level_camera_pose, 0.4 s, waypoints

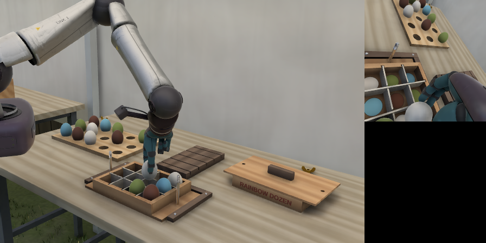R -77 424 967, -7 100 -1, -14 0 99, 37, tips 15 20 124, 24 72 126, 6 73 125, -10 43 56, -22 42 51. Base. Camera 515, 1 29 96, 100 -3 0
R481606492493600499486500599037t500500500i500500500m500500500r500500500l500500500 B500500500

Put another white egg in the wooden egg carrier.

R481606491493600499486500599023t501512498i499494499m500495499
